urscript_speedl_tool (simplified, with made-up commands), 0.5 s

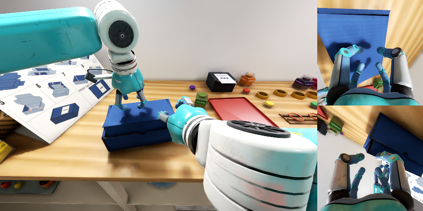R 47 219 223, -15 53 83, -97 -26 0, 39, tips 0 -26 123, 26 0 123, 0 26 123, -26 0 123. L -86 229 305, -4 97 24, -82 -17 55, 45, tips 0 29 123, 30 0 123, 0 -29 123, -29 0 123. Base. Head -8 39. Camera 359, 0 63 78, 100 0 0

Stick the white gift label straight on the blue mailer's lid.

right: speedl(in_tool([-0.054, -0.084, 0.004, 0.01, -0.05, -0.66]), a=5)
right: rq_move(174)
right: set_thumb([0.000, 0.000, 0.000])
right: set_index([0.000, 0.000, 0.000])
right: set_middle([0.000, 0.000, 0.000])
right: set_ring([0.000, 0.000, 0.000])
left: speedl(in_tool([0.037, -0.036, 0.050, 0.00, 0.00, 0.00]), a=5)
left: rq_move(163)
left: set_thumb([0.000, 0.000, 0.000])
left: set_index([0.000, 0.000, 0.000])
left: set_middle([0.000, 0.000, 0.000])
left: set_ring([0.000, 0.000, 0.000])
set_base([0.000, 0.000, 0.000])
set_head([0.00, 0.00])
